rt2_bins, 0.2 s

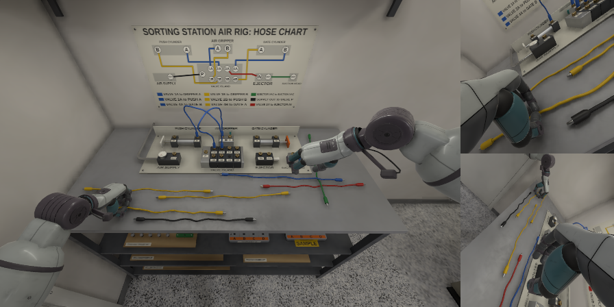R 519 -258 195, 35 -6 -94, 8 100 -3, 44, tips 21 26 153, 34 90 155, 9 90 154. L 479 412 3, 5 0 -100, -100 3 -5, 0, tips 24 -47 134, 28 -65 136, 9 -54 85. Base. Head 0 45. Camera 119 0 665, 71 0 -71, 0 -100 0

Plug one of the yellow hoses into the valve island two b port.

0 128 128 128 128 128 128 159 128 128 128 128 128 128 128 128 128 129 123 152 122 129 128 255 128 128 128 128 128 128 128 128 126 128 128 128 128 128
